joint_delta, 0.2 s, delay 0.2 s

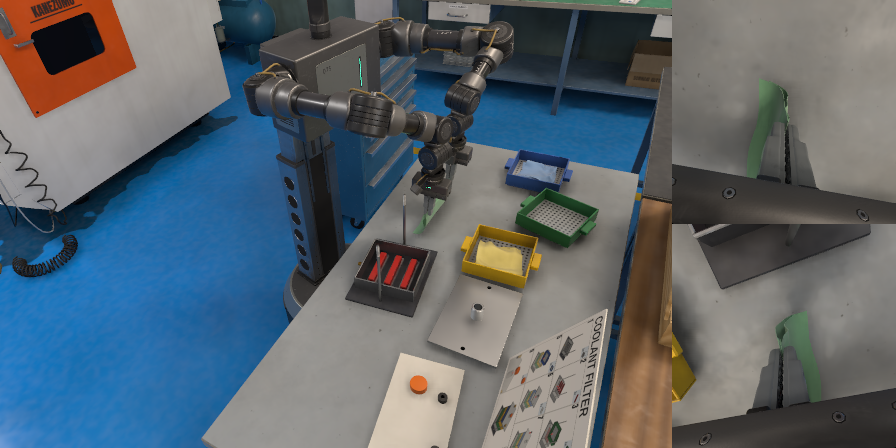R joints 96 -3 -120 87 -61 11 -106, 491 -18 94, -6 -2 -100, -96 -28 6, 2. L joints 94 24 -116 114 -66 -3 104, 435 173 95, -6 -2 -100, 96 28 -6, 2. Torso joints 797. Base. Camera 1186 -976 1041, -59 49 -64, 69 71 -9

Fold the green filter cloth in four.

R473461469380503560433498 L476500492414515535420498 B500500500
